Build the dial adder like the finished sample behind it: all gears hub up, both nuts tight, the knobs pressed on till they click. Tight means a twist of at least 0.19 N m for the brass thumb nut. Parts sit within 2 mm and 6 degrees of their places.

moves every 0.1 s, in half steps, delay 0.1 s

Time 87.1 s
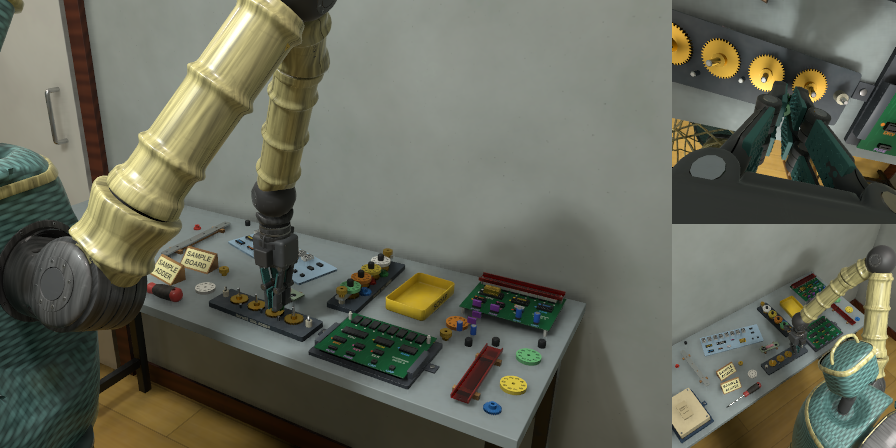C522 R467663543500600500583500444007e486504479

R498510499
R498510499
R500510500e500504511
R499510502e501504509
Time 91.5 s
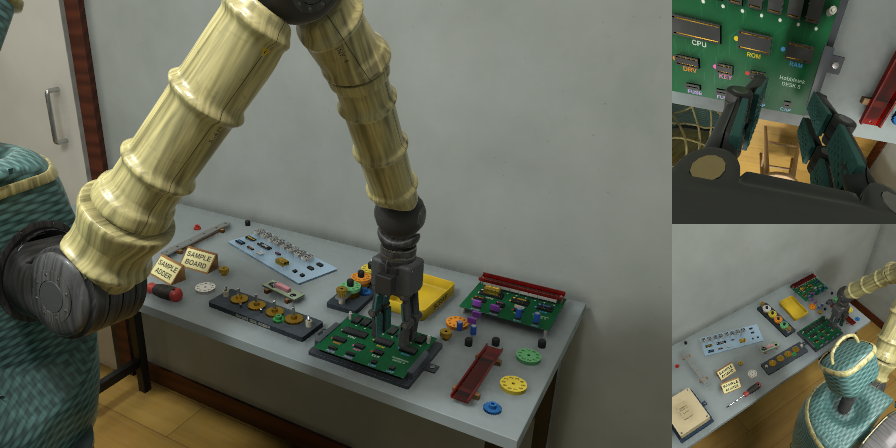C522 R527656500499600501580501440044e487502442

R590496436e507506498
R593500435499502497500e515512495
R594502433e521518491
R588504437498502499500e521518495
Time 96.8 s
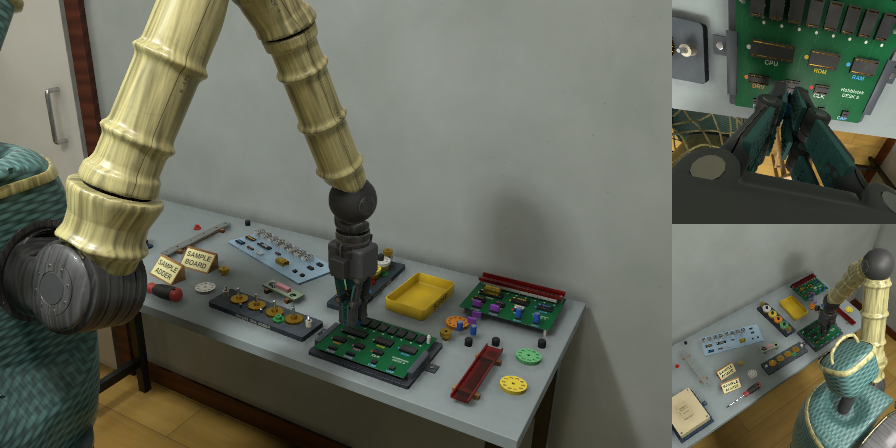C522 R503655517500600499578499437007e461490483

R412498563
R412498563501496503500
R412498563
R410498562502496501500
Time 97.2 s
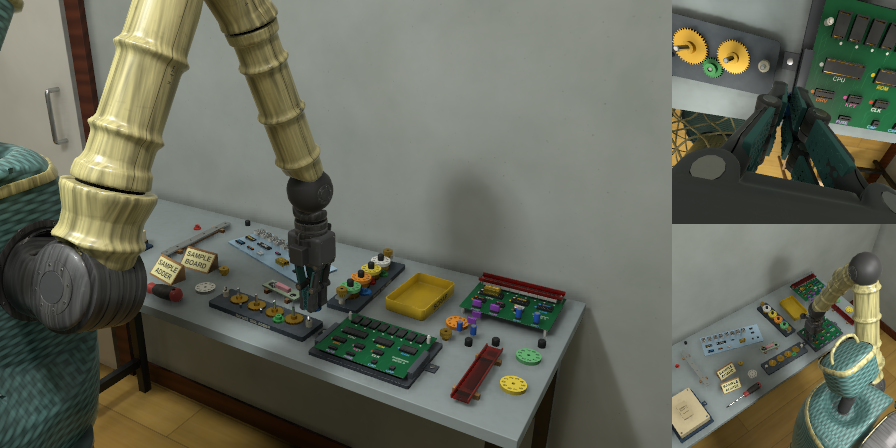C522 R484655530501600499580499440007e449488493

R410498562502496501500
R411498565501496503500
R411500565
R412502563503496503500e460504526
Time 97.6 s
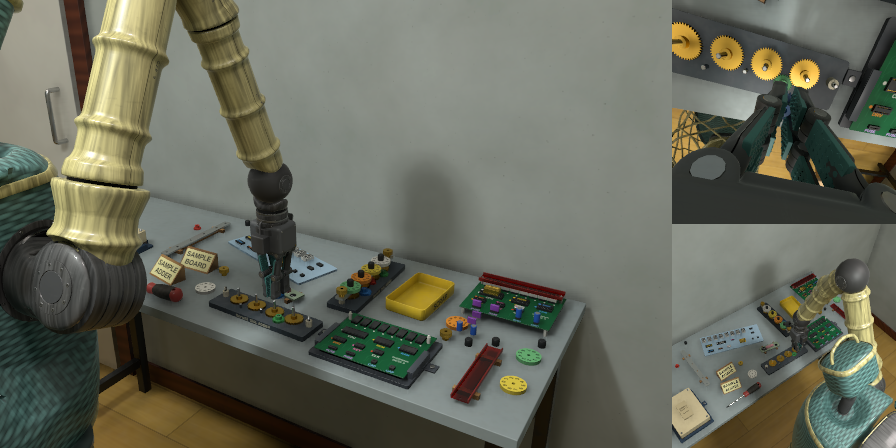C522 R464655543501600499581499442007e435488502

R418504559e467506524
R429512552502496501500e474510531
R447520540e484514532
R469522525e498514527
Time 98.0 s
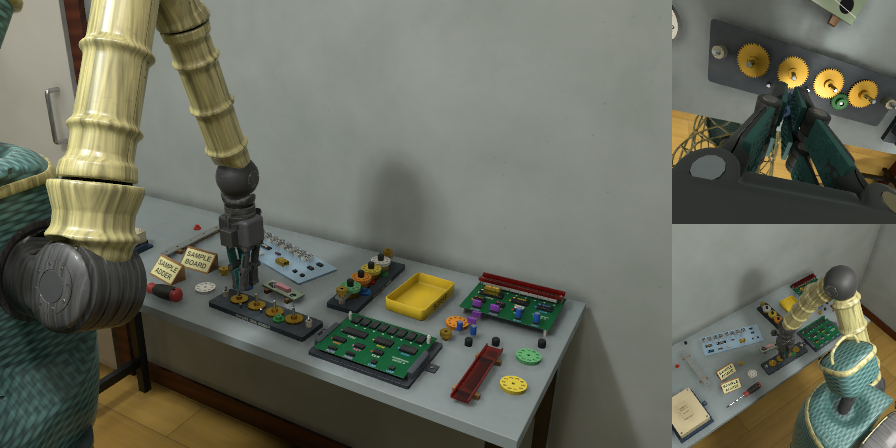C522 R448657554501600499583499444007e425490509

R487518512e508510518
Re508506507
hold
hold
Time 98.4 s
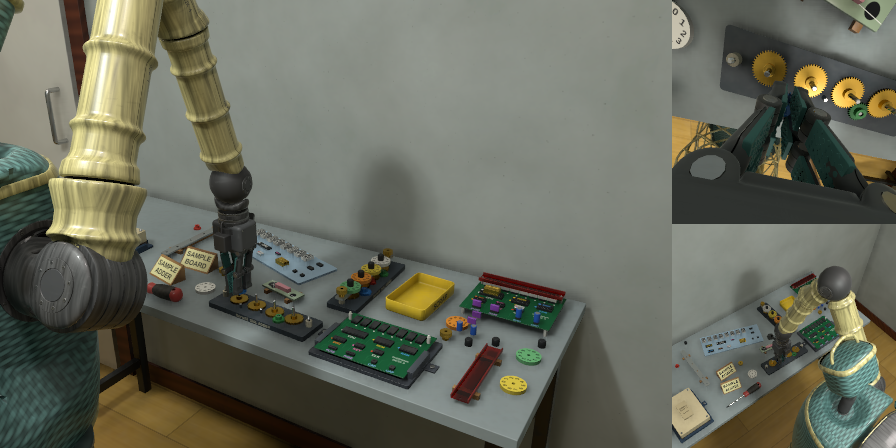C522 R445661556500600500583500444007e425492514

hold
hold
R502502501
R501504498
R501506498
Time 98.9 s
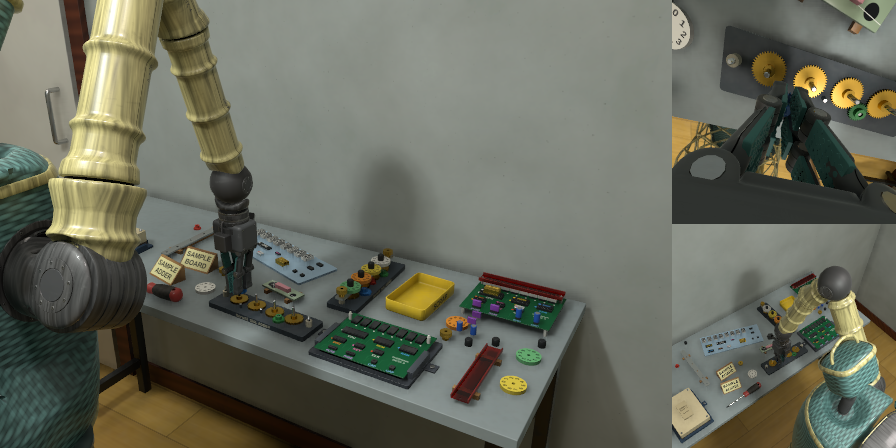C522 R445661557500600500583500444007e425492514

R500508500
R500510500
R500510500
R500510500
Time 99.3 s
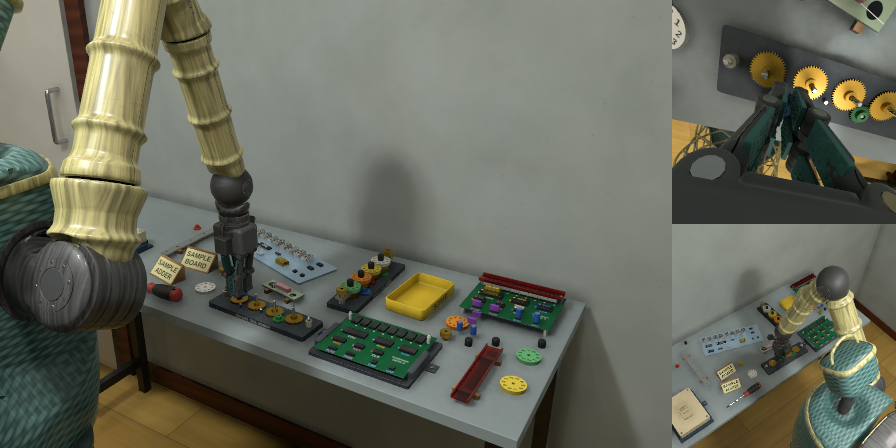C522 R445663556500600500583500444007e426493515

R500510500
R500510500
R500510500
R498510499
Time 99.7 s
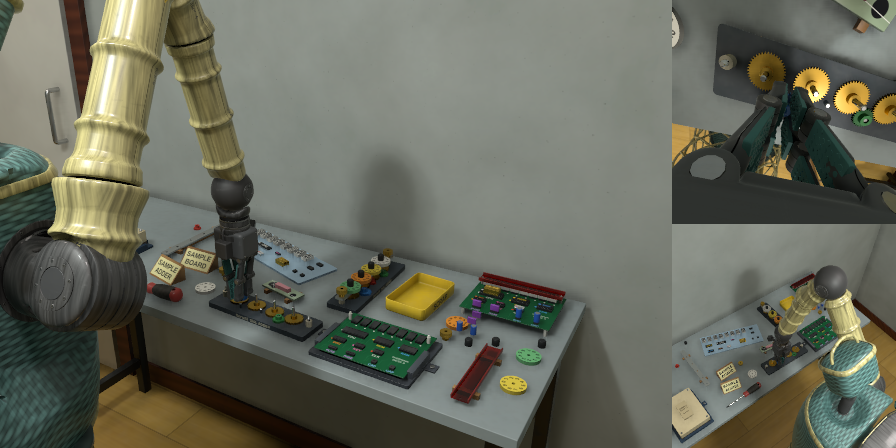C522 R445665556500600500583500444007e427495517

R498510499
R500510500
R500510500
R500510500
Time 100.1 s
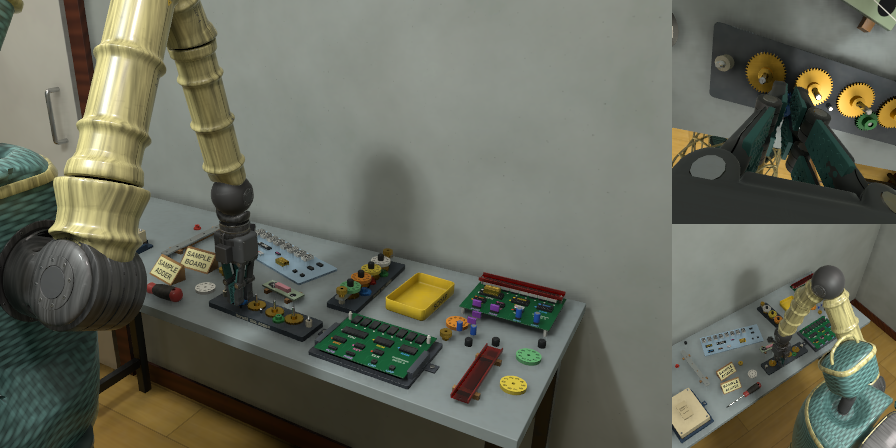C522 R445667556500600500583500444007e428496519

R500510500
R500510500
R500512500
R500510500
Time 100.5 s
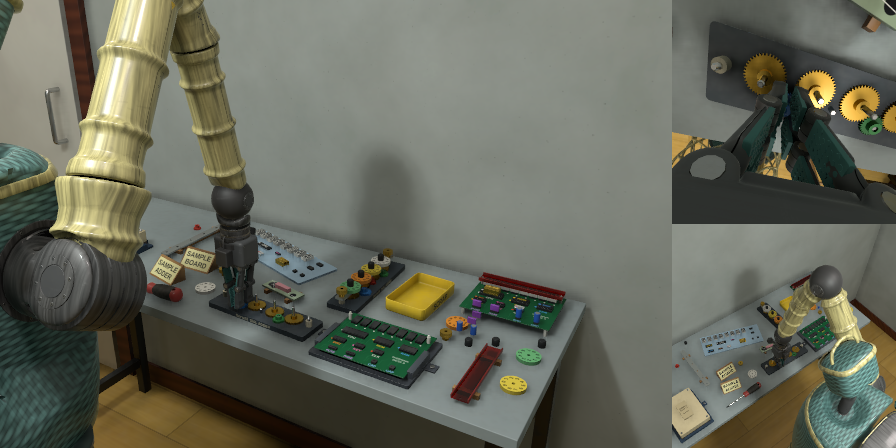C522 R445670556500600500583500444007e429497521

R500508500
hold
hold
R500502500500500500510
R500502500500500500504
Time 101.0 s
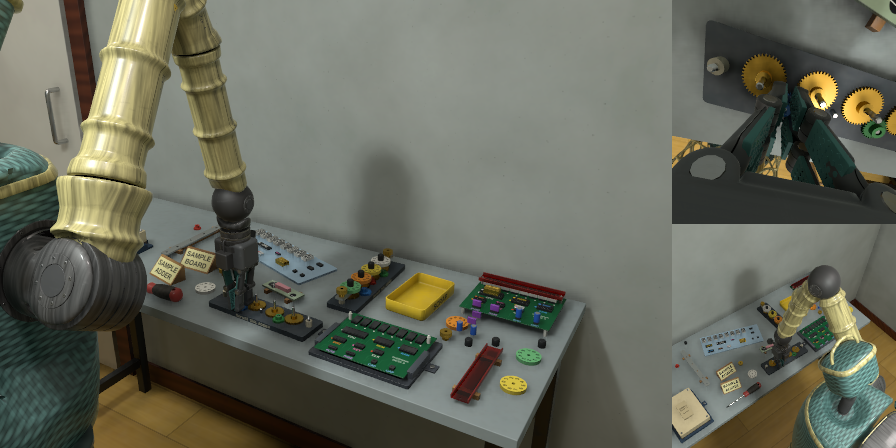C522 R445671556500600500583500444007e430498523

hold
hold
R500502500
R500492500
R500478500
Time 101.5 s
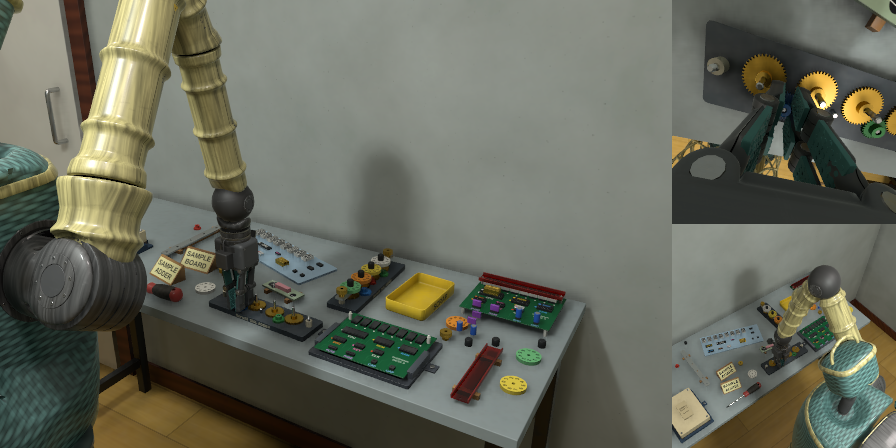C522 R445671556500600500583500444011e430498523

R498462499
R497452501500500500533
R490450522
R481452551
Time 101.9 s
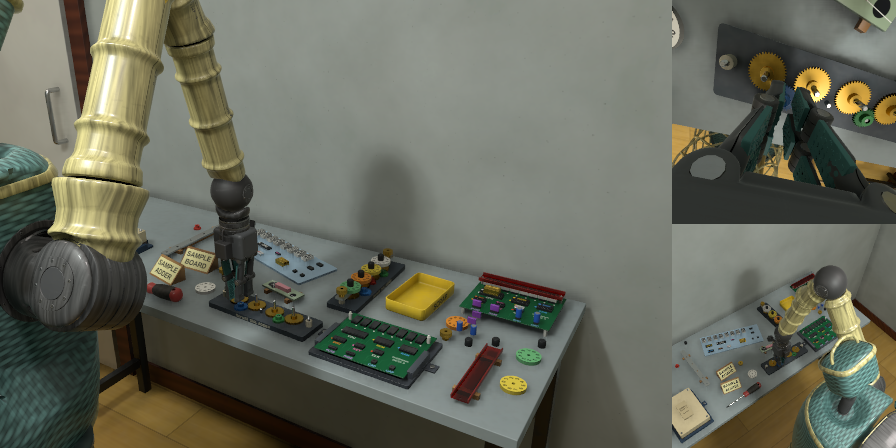C522 R445663556500600500583500444011e426494516

R470466574
R462482590
R462494597
R462498597
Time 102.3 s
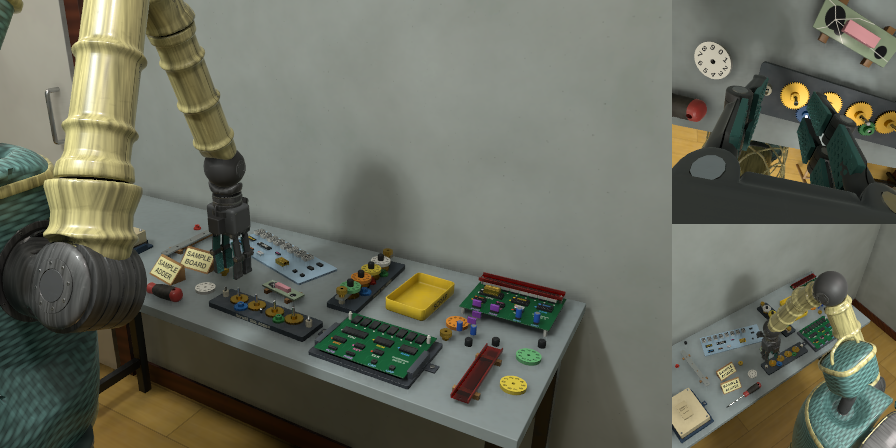C522 R439656571501600500583499444044e417493517

R462500597
R460500594e495526541
R462500595e520526537
R463500597e524530539
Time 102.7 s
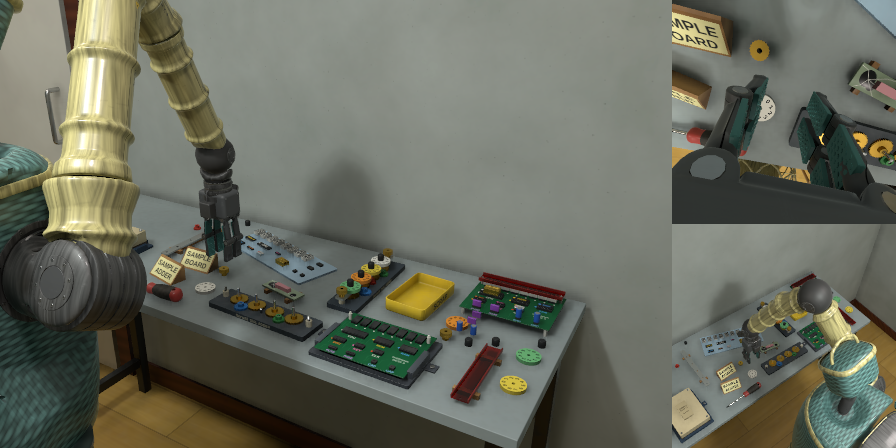C522 R430656592501600499583499444044e411499527

R462502597e521534542
R460500596e524534543
R460500596e526538544
R464500595e522542544
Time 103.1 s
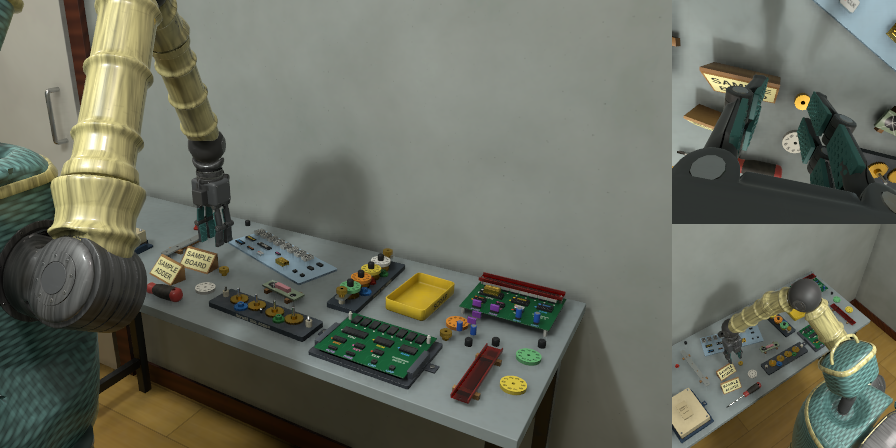C522 R422656614501600499583499444044e415507536

R463500597e517546545
R462500597e518548548
R460500596e525554548
R462500595e516558549
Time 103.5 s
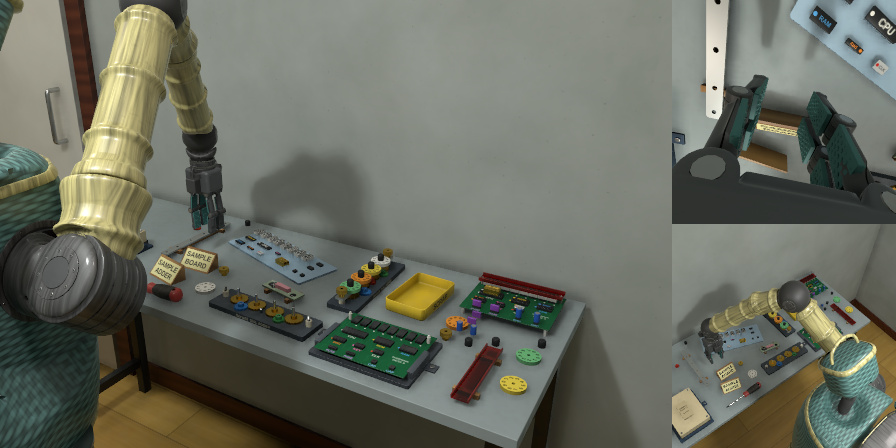C522 R414656635501600499583499444044e419517547

R462502595e516562549
R460500596e517570551
R462502595502500501500e513576552
R462504595e504582551
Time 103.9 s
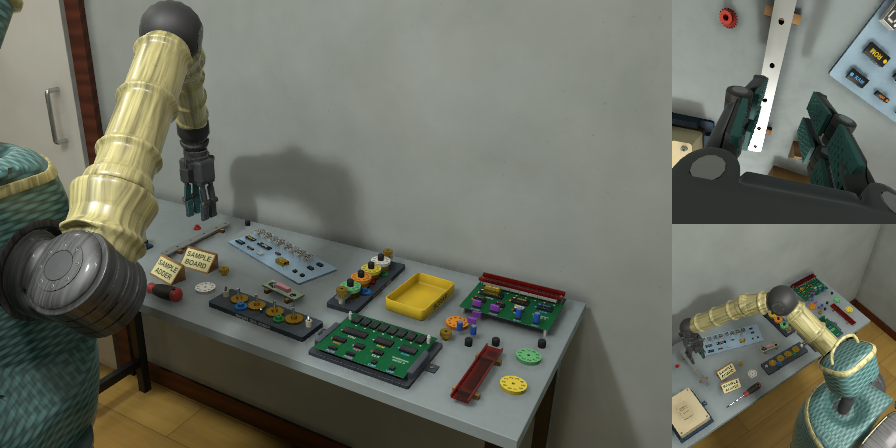C522 R405656656501600499583499444044e423531558

R466508585e503582548
R471514570e502578541
R482518547e504560529
R488518526e506540517
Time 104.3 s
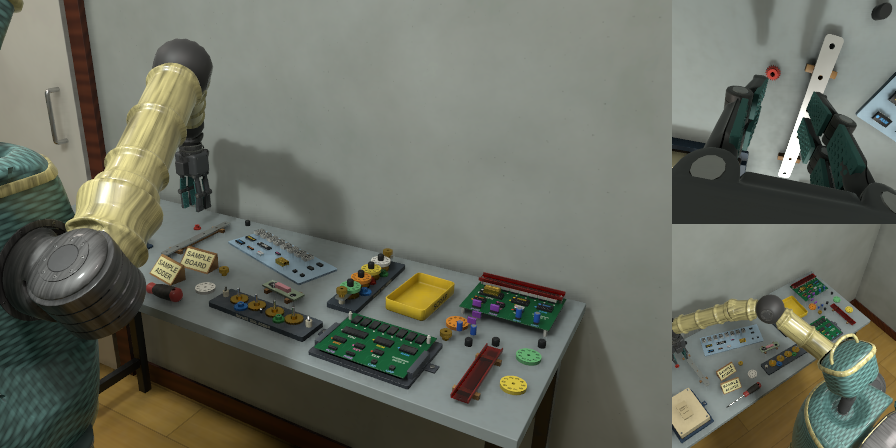C522 R398657675500600499583499444044e424549569

R496512509
hold
hold
R498498499
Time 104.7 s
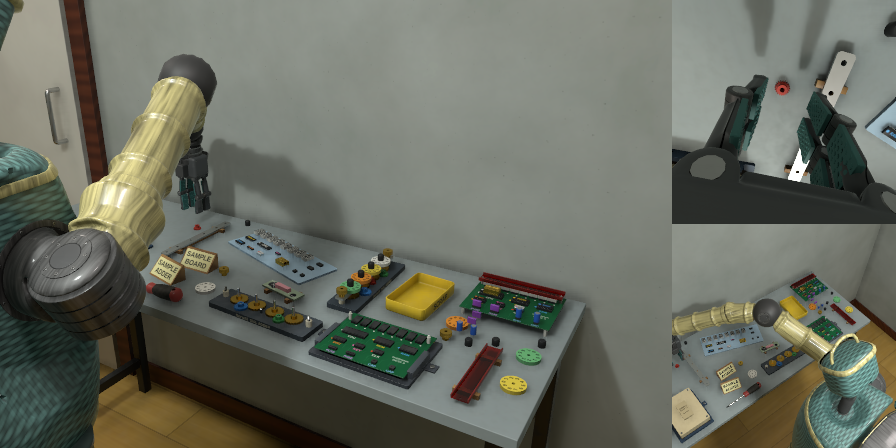C522 R396660678500600500583500444044e425555571

hold
hold
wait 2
R498520499500500500477
R498540499
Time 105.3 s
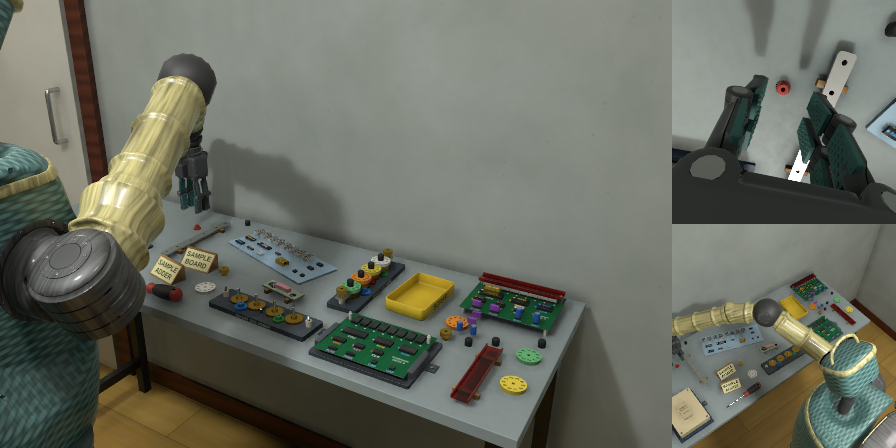C522 R396660679500600500583500444044e424555571

R497548501
R499542502
R500534500
R501528498
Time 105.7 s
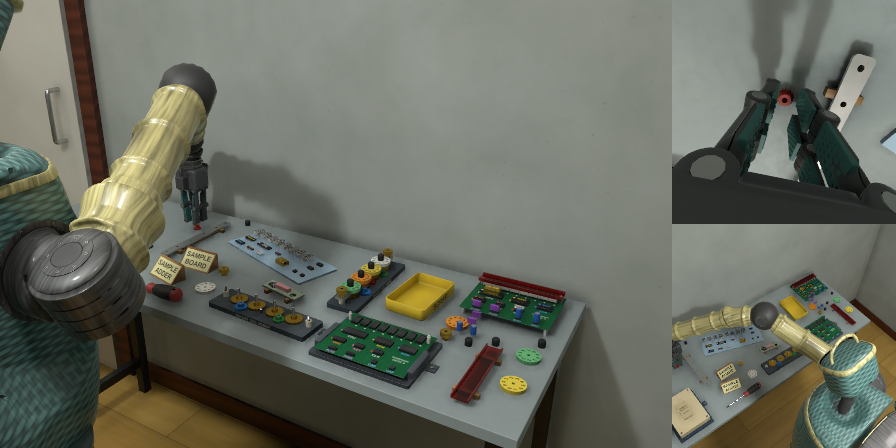C522 R396670679500600500583500444021e424560573

R500520500
R500510500
hold
R498500499
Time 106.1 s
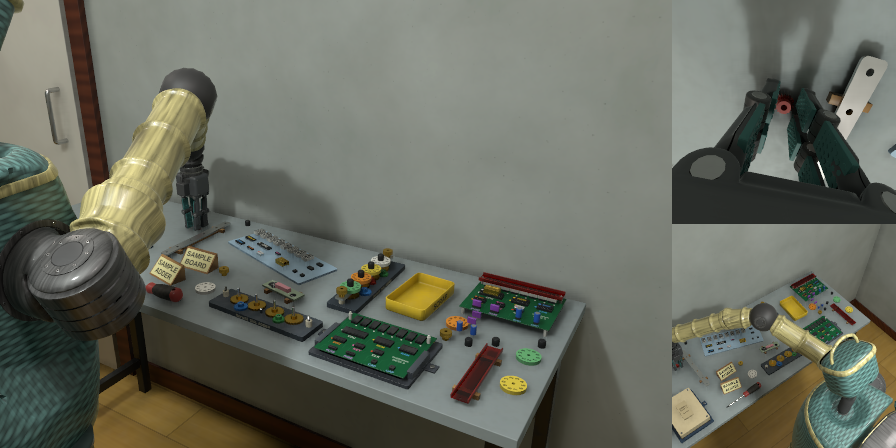C522 R396674679500600500583500444021e424562574

hold
hold
R500500500500500500479
hold
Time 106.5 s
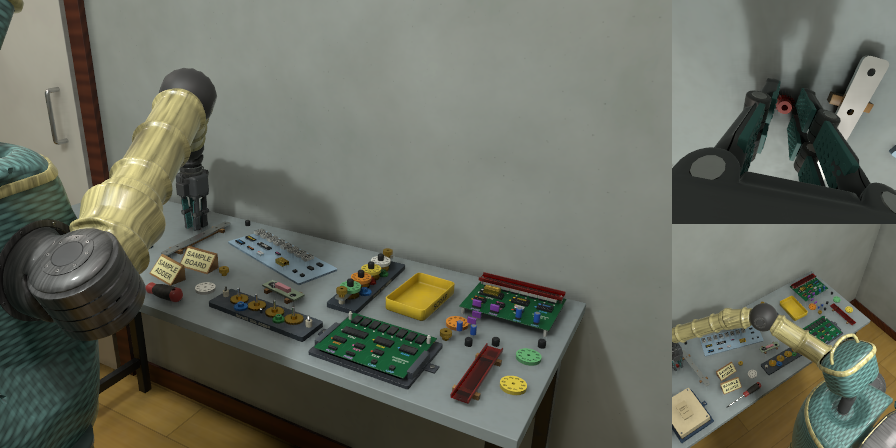C522 R396674679500600500583500444021e423562574

R502500501
hold
R501496498
R499482497
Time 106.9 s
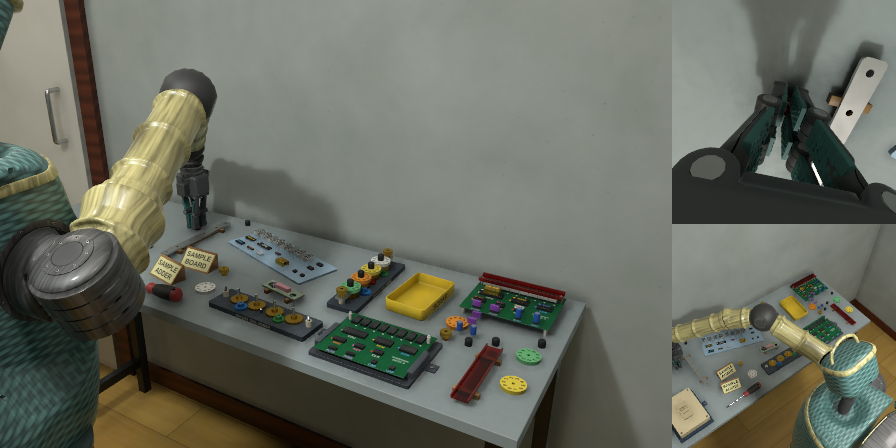C522 R396674679500600500583500444007e424563574

R500462500
R500444500e507474488
R502434494
R515436471
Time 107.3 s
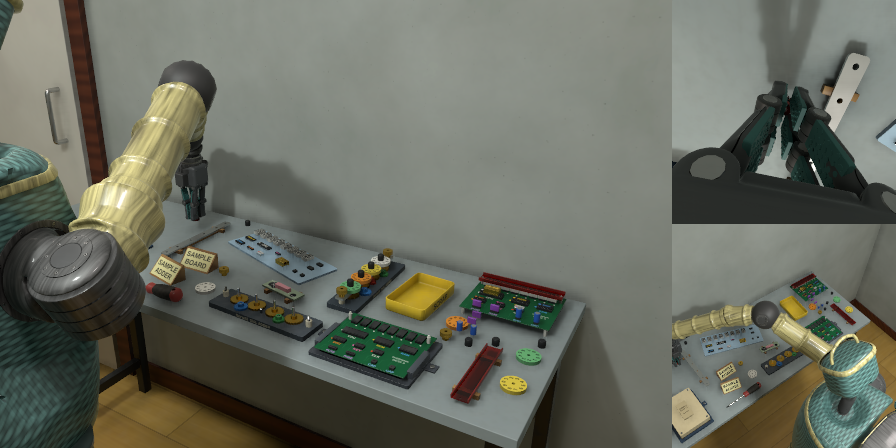C522 R396665678500600500583500444007e424558573

R526444443
R537464418
R547484404e553418443
R549498399e555428444
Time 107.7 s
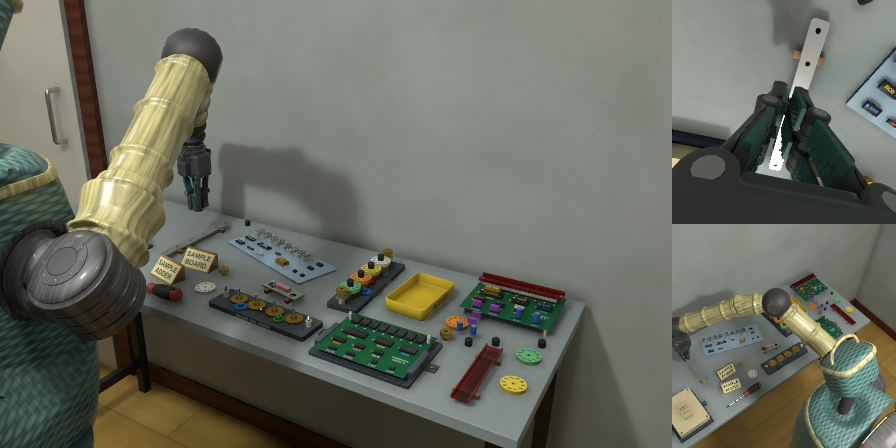C522 R402655665501600501583500444007e430542564

R549500397e550434442
R548500396e546440440
R547500398
R549502399
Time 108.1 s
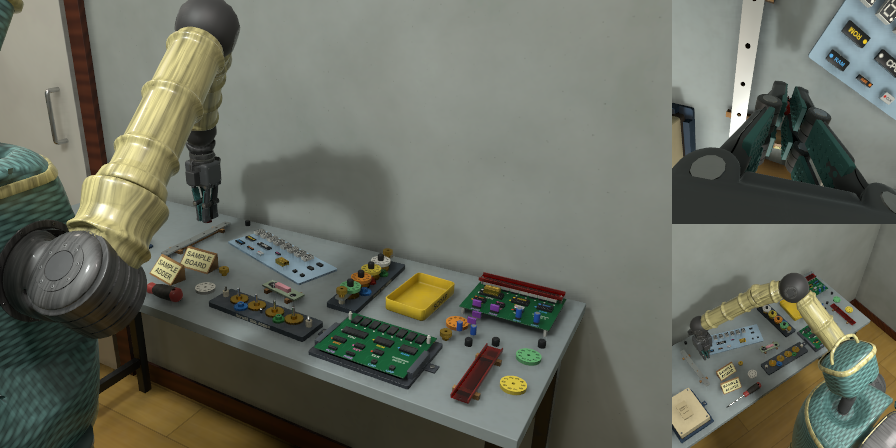C522 R413654643500600501583500444007e441527551

R549502397
R549500397
R549500397e541458436
R549500397
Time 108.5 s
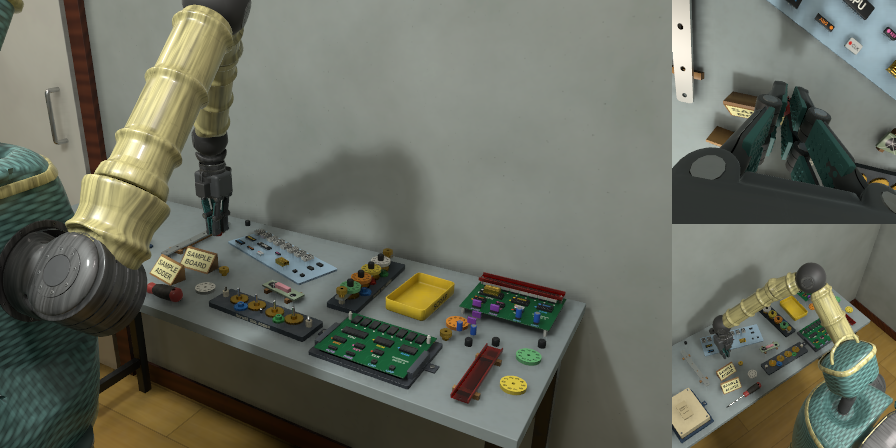C522 R424655620500600501583500444007e448515538

R549502397
R547500398
R548500401
R549500399e536472432
